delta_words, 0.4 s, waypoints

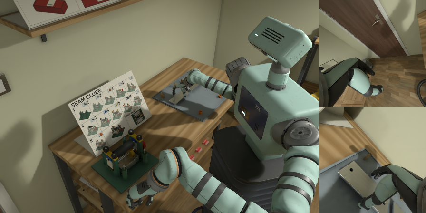R 125 961 1366, 0 100 0, -79 0 62, 68, tips 13 -1 104, 20 79 105, 5 80 105. L -60 701 428, 0 100 -1, 97 0 23, 20, tips 13 -16 104, 12 -62 105, 5 -36 62. Base. Camera 992, 0 61 79, 100 0 0

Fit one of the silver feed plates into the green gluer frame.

R down 7 close 5t500504500i500498500m500497500 L right 0 tipaway 0 close 1t500500500i500500500m500500500
